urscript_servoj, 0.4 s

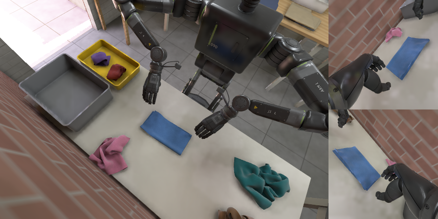R joints 97 59 -123 135 23 -51 82, 385 -157 148, 14 6 -99, 91 39 15, 50, tips 15 15 124, 21 79 125, 4 80 125, -13 79 122, -27 81 110. L joints 97 55 -123 138 21 -56 87, 373 139 149, 14 -6 -99, -91 38 -15, 50, tips 15 -14 124, 21 -79 125, 4 -79 125, -13 -80 122, -27 -82 110. Torso joints 350. Base. Camera 721 93 892, -38 -20 -90, -59 80 7
servoj([1.6955, 1.0242, -2.1471, 2.3619, 0.3963, -0.8874, 1.4372]) # right
rq_move(123) # right
set_thumb([0.015, 0.015, 0.124]) # right
set_index([0.021, 0.079, 0.125]) # right
set_middle([0.004, 0.080, 0.125]) # right
set_ring([-0.013, 0.079, 0.122]) # right
set_little([-0.027, 0.081, 0.110]) # right
servoj([1.6857, 0.9565, -2.1461, 2.4006, 0.3677, -0.9757, 1.5221]) # left
rq_move(123) # left
set_thumb([0.015, -0.014, 0.124]) # left
set_index([0.021, -0.079, 0.125]) # left
set_middle([0.004, -0.079, 0.125]) # left
set_ring([-0.013, -0.080, 0.122]) # left
set_little([-0.027, -0.082, 0.110]) # left
set_torso([0.350])
set_base([0.000, 0.000, 0.0000])

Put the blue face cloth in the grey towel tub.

servoj([1.7073, 1.0087, -2.1543, 2.3331, 0.4190, -0.8237, 1.3872]) # right
rq_move(118) # right
set_thumb([0.015, 0.013, 0.124]) # right
set_index([0.021, 0.080, 0.125]) # right
set_ring([-0.013, 0.081, 0.122]) # right
set_little([-0.027, 0.083, 0.110]) # right
servoj([1.6843, 0.9589, -2.1471, 2.4004, 0.3653, -0.9741, 1.5216]) # left
rq_move(122) # left
set_base([0.000, 0.000, 0.0001])
